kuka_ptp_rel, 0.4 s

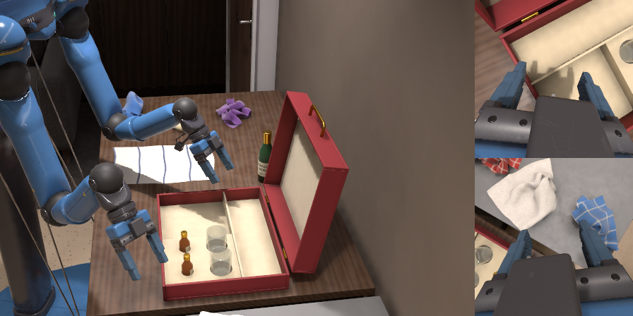R joints 35 20 117 0 -102 0, 516 -522 226, 48 -33 -81, -57 -82 0, 70. L joints -23 18 105 -1 -88 0, 599 1 152, 54 -21 -81, -37 -93 -1, 77. Torso joints 660. Base. Camera 853 -1522 1172, -11 84 -53, 99 14 1

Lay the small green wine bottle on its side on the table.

L: PTP_REL {A1 8.01, A2 -7.23, A3 5.48, A4 -1.41, A5 10.24, A6 1.51}
L: GRIP(83.2)
